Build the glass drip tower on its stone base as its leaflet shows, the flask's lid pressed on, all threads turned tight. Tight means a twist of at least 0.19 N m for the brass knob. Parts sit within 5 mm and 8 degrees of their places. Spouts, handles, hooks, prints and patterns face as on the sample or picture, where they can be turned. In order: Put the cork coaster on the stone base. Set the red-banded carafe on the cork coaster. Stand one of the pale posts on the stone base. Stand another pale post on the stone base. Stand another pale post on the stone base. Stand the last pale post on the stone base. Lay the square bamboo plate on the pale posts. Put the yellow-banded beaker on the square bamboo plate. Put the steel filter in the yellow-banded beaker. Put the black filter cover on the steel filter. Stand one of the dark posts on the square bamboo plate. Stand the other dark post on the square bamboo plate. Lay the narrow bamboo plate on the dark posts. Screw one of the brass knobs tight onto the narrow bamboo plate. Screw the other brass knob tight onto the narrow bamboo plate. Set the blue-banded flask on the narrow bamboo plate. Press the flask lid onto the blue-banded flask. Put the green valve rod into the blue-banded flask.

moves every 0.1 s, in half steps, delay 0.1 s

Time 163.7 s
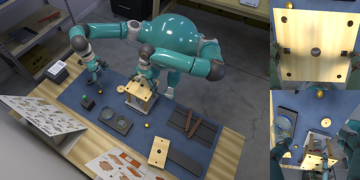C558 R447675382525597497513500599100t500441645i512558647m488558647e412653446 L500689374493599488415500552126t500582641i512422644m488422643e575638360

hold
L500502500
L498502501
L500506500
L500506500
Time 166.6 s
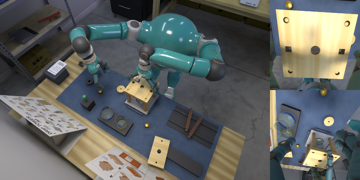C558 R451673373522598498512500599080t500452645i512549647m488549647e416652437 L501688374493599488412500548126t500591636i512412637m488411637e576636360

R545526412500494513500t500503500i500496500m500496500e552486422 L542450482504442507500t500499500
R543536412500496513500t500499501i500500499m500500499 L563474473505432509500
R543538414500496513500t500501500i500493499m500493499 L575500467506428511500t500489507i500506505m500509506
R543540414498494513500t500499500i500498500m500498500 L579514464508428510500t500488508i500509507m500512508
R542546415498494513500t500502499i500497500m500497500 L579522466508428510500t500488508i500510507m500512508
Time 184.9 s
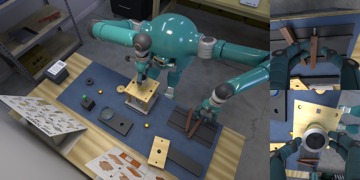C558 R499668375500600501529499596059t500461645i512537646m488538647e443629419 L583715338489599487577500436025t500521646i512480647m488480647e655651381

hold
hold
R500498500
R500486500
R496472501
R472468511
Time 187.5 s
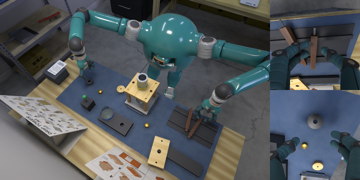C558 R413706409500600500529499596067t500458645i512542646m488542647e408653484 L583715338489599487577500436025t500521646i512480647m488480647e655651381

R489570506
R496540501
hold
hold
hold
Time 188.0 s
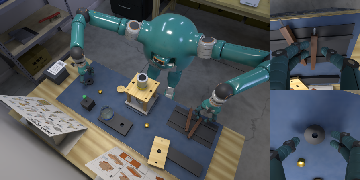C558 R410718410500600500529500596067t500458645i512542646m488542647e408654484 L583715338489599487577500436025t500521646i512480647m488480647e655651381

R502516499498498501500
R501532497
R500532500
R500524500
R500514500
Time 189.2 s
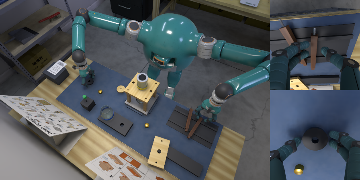C558 R410725410500600499528501596058t500462645i512537646m488537647e408654484 L583715338489599487577500436025t500521646i512480647m488480647e655651381

Rt500505500i500495500m500495500
Rt500505500i500495500m500495500
Rt500505500i500495500m500495500
Rt500499500i500501500m500495500
Rt500503500i500498500m500498500
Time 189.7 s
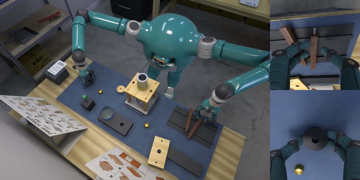C558 R410725410500600499528501596049t500466646i512533647m488532647e408654484 L583715338489599487577500436025t500521646i512480647m488480647e655651381

Rt500508498i500494499m500495499
Rt500514497i500490498m500492498
R502498499
R506488498t500513497i500490498m500491498
R515472493
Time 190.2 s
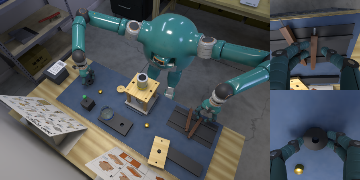C558 R411724410500600499528501596047t500468645i512532646m488531647e408654484 L583715338489599487577500436025t500521646i512480647m488480647e655651381

R530454484
R545438477m500491498
R556430473
R562428471
R566430470
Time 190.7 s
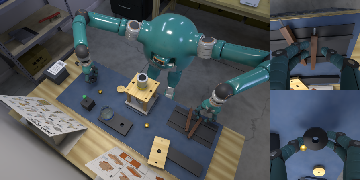C558 R424707404499600499528501596047t500468645i512532646m488531647e407653477 L583715338490599487577500436025t500521646i512480647m488480647e655651381

R567432467
R569432467e506482441
R569432467
R569432467
R569434467
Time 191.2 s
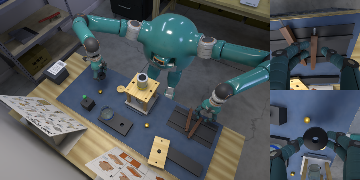C558 R442688395499600500528500596047t500468645i512532646m488531647e410648459 L583715338490599487577500436025t500521646i512480647m488480647e655651381

R569434467
R571434466499500498500e533466433
R574436468
R574438469
R576440469e552450445
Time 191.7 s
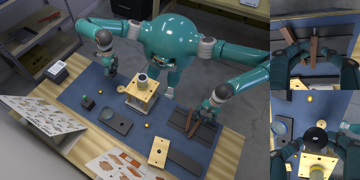C558 R462670386500600500528500596047t500468645i512532646m488531647e419640440 L583715338490599487577500436025t500521646i512480647m488480647e655651381

R579444470e556446452
R584450475e559456449
R589460475e561466448
R591474476e562474450
R594488480e562478452
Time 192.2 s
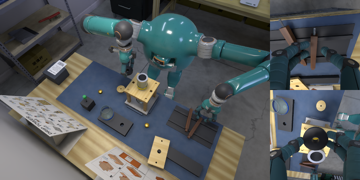C558 R486658379500600500528500596047t500468645i512532646m488531647e436628426 L583715338490599488577500436025t500521646i512480647m488480647e655651381

R580508480e550490460
R561522482e536500469
R532520489
hold
hold
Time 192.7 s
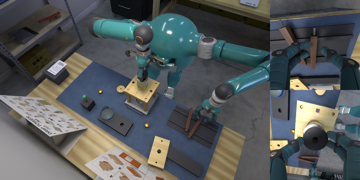C558 R500661376500600500528501596047t500468645i512532646m488531647e445627419 L583715338489599488577500436025t500521646i512480647m488480647e655651381

hold
R499502496
R498504492503500501500
R498504494
R499504498
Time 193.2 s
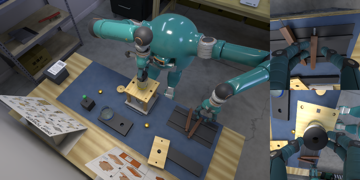C558 R499661375499600501528500596047t500468645i512532646m488531647e445628419 L583715338489599487577500436025t500521646i512480647m488480647e655651381

hold
hold
hold
R501504502
R503506501498500501500
R502508499
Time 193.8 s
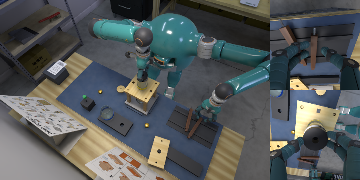C558 R499662375499600500528500596047t500468645i512532646m488531647e445628419 L583715338489599487577500436025t500521646i512480647m488480647e655651381

R500508500
R498510501
R500508500
R500504500
hold
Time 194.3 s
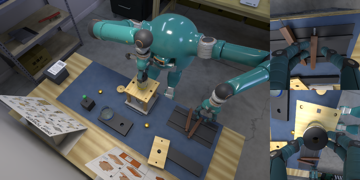C558 R499665375499600500528501596047t500468645i512532646m488531646e444629418 L583715338489599487577500436025t500521646i512480647m488480647e655651381

hold
Rt500516496i500487497m500488497 L499518503
Rt500526492i500480495m500480495 L497536503
Rt500532488i500475493m500475493 L497538503498500501500
Ri500474493 L499530503
Rt500532487m500475492 L500522500
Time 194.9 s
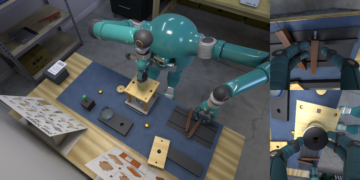C558 R499665375499600500528501596045t500469645i512532646m488530646e444629418 L583722339489599487577500436025t500521646i512480647m488480647e655652380

Rt500525492i500480495m500481495 L500516500t500496500i500504500m500504500
Rt500509498i500493499m500493499 L500508500t500495500i500505500m500505500
Rt500499500i500501500m500501500 L500504500t500495500i500505500m500505500
Rt500498500i500502500m500502500 Lt500495500i500505500m500505500
Rt500497500i500503500m500503500 Lt500494500i500505500m500505500
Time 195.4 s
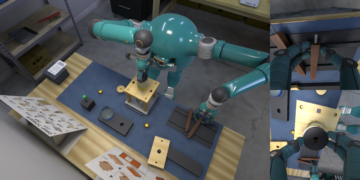C558 R499665375499600500528501596048t500467645i512533647m488532647e444629419 L583724339489598486577499436018t500519646i512485647m488484647e654653380

Rt500496500i500504500m500504500 Li500506500m500505500
Rt500492500i500507500m500508500 Lt500497499i500501499m500501499
Ri500505500m500506500 Lt500486494i500509496m500509496
Rt500496500i500503500 L498506501503500501500t500475487i500517491m500518491
Lt500468481i500524488m500524488
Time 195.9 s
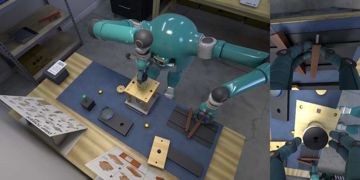C558 R499665375499600500528501596063t500460645i512540647m488539647e444629418 L583724339490598486577499437013t500517646i512487647m488487646e654653380

R500498500 L498500501t500469483
R500486500 L494488500
R497472499499500498500 L487472498501498502500t500473486i500522490m500522490
R482456502499498496500 L475448495504492507500t500479490i500517493m500517493
R458444505499496492500e482486527 L464428493509486514500
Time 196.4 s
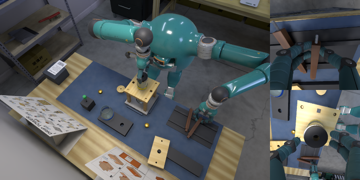C558 R499660375500600499528501596063t500459645i512540647m488540647e444628420 L581720339488599487578501438011t500516645i512488646m488487646e653652379

R434448509499494490500e464494537 L451420497517476520500
R415460511498494488500t500496500i500504500m500504500e450508541 L440422503523470524500
R405468512498494488500t500487500i500512500m500513500e447514543 L432428510525468525500t500476488i500519491m500519491
R403472513498492488500t500482500i500518500m500518500e450516541 L427434515527466525500t500474486i500522489m500522489
R403478513498492488500e457510548 L424438519529466524500t500471484i500524488m500524488
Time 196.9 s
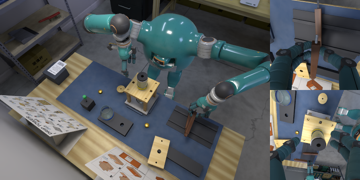C558 R478648378511599498522500598077t500452645i512546647m488546647e432629431 L565700339470595500588528462012t500516645i512487646m488487646e647648374

R401482513498492488500e464504550 L423442521531468524500
R401484513498494488500t500497500e469502548 L421446522533470523500
R406490514498494488500e475498546 L419448522534470520500
R422508511497494490500e474510538 L420450524536472520500
R444522508498496492500e475520527 L420450526538472519500
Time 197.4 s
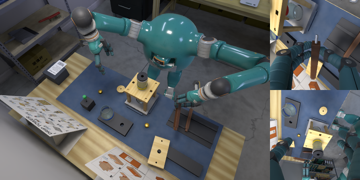C558 R452644381523597497515499599100t500441645i512558647m488558647e423630443 L542684346449585516586551502011t500516645i512488646m488487646e637645368

R472520503499498496500 L420450524539474517500
R492508501 L418450525539476517500e458484482
L420450526540476514500e458466493
L420450526542478514500e453444505
L420450524542480514500e449438510
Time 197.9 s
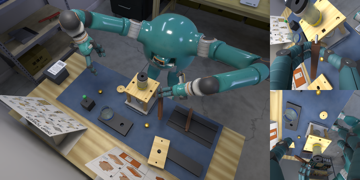C558 R447648382526596496513500599100t500441645i512558647m488558647e421632445 L519670353433567531573554543011t500516645i512488646m488487646e625636365

L420450524544480511500e446446509
L418452527545482510500e443456506
L419452529547484510500e441464505
L419454535547488510500e441470505
L424458544547490510500e446480503
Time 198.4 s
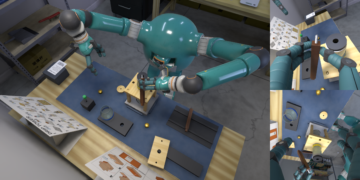C558 R447647382526597496514500599100t500441645i512558647m488558647e421632445 L496656361421544543559534574011t500516645i512488646m488487646e609624366

L446478560549490507500e473498496
L474504574548492505500e504518488
L505522568540496506500
L525532551530498503500t500474487i500522489m500522490
L519522527517500501500t500475487m500521490
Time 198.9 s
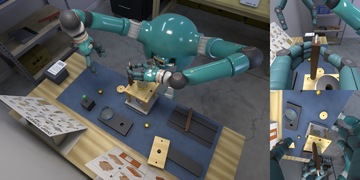C558 R447647382526596496514500599100t500441645i512558647m488558647e421632445 L488654378416520550552503585011t500516645i512488646m488487646e610629364

L506506511t500480491i500517492m500517492
hold
L500500500
hold
L501502502500496500500
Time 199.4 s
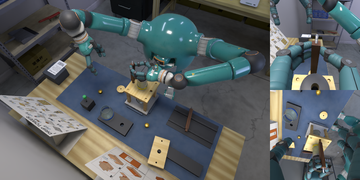C558 R447647382526596496514500599100t500441645i512558647m488558647e421632445 L489656380416518551552499585012t500516645i512488646m488487646e610630363

L501504502502494499500
L501508502
L500510500
L500506500
hold
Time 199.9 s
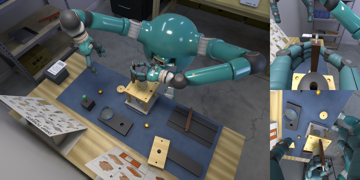C558 R447647382526596496514500599100t500441645i512558647m488558647e421632445 L489658380415518549550498587012t500516645i512488646m488487646e611631363

hold
L500502500
L499506498503500501500
L500510500
L500512500
L500508500
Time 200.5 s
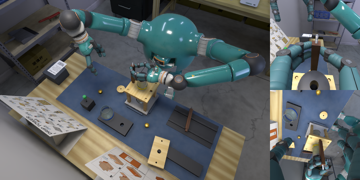C558 R447647382526596496514500599100t500441645i512558647m488558647e421632445 L489659381415516549550498587012t500516645i512488646m488487646e611632362

hold
hold
hold
L500504500
L500508500500502500500
L500510500
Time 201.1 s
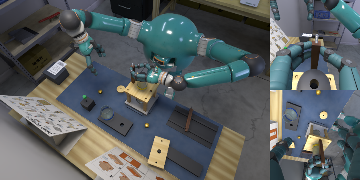C558 R447647382526596496514500599100t500441645i512558647m488558647e421632445 L489660380415516549550498587012t500516645i512488646m488487646e611633361

L500512500t500475488i500521490m500520491
L500514500t500472486i500523488m500523489
L498514501t500471484i500524487m500524488
L498514501
L500516500t500472485
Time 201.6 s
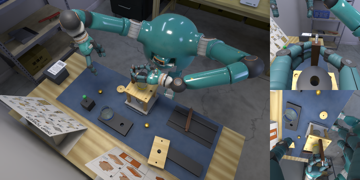C558 R447647382526597496514500599100t500441645i512558647m488558647e421632445 L489663381415516550550498586011t500516645i512488646m488487646e611635361

L500520500
L500524500
L499500498t500471484i500523489m500523489
hold
hold
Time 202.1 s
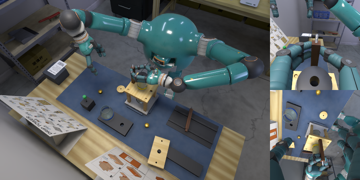C558 R447648382526596496514500599100t500441645i512558647m488558647e421633445 L489662380415516550550498586011t500516645i512488646m488487646e611634361

hold
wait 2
Lt500481491i500515494m500514494
L501502502t500497499i500503499m500503499
Lt500501500i500499500m500499500
Lt500502500i500498500m500498500
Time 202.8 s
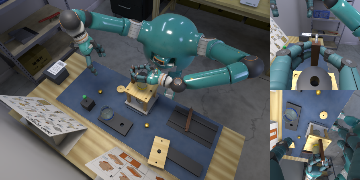C558 R447647382526596496514500599100t500441645i512558647m488558647e421632445 L489663381415516550550498586014t500517645i512486647m488486646e611634361

Lt500503500i500497500m500497500
Lt500505500i500493500m500494500
Lt500505500
Lt500502500
hold
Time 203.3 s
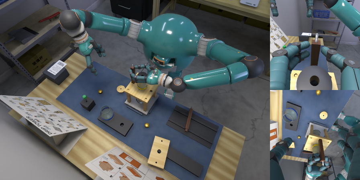C558 R447647382526596496514500599100t500441645i512558647m488558647e421632445 L489663381415516550550498586026t500523645i512479647m488480646e611634361

hold
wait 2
L509490495497500499500
L530464484491500497500
L554454472478502497500
L574470468462504493500e552452550
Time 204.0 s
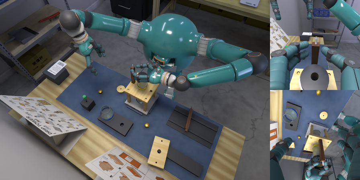C558 R447647382526596496514500599100t500441645i512558647m488558647e421632445 L496657377416522549551504586026t500522645i512479647m488479646e616629365

L584498466452506488500t500499500i500501500e553454554
L584522468447508486500
L579540472447510486500
L574550476449514485500
L573556478448518483500
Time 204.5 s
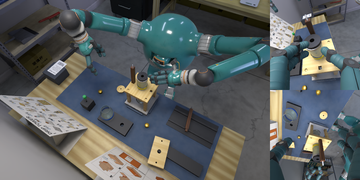C558 R447647382526596496514500599100t500441645i512558647m488558647e421632445 L518664369424552538560537571025t500521645i512480647m488479646e631623377

L571558479450518481500
L571558479451520480500
L570558481453522478500e535530505
L570560481455524477500e534538500
L569560480456526476500e531540498
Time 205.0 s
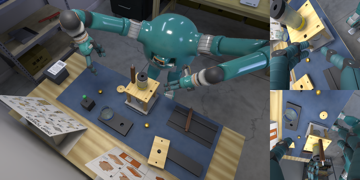C558 R447647382526596496514500599100t500441645i512558647m488558647e421632445 L538681363442579521580549536025t500521645i512480647m488479646e642632378

L569560480458528474500e527540498
L569562480460530473500e523536499
L569562480463530472500e521534499
L567562480465530469500e516530499
L565564481466532467500
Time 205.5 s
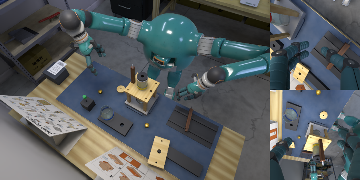C558 R447647382526596496514500599100t500441645i512558647m488558647e421632445 L558698357468595502595532495025t500521645i512480647m488479646e648642378

L563568481470534466500
L556570484474532466500
L541566489478528471500
L525552494484520478500
L512528498492510488500
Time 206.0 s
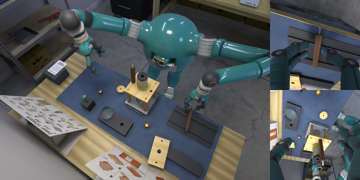C558 R447647382526596496514500599100t500441645i512558647m488558647e421632445 L572716353493599485594502465025t500521645i512480647m488479646e648645376

hold
hold
L498520501502498499500
L498538501
L500536500
